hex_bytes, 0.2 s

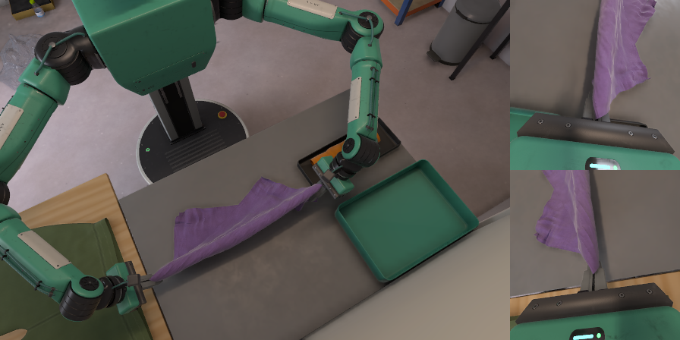R -280 941 120, 50 82 28, 46 2 -89, 2. L 148 937 351, -50 82 -28, -49 -1 87, 2. Base. Camera 1767, -2 91 42, 100 2 0

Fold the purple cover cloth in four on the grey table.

800800800800800800FF88067ED806800800800FED800800800
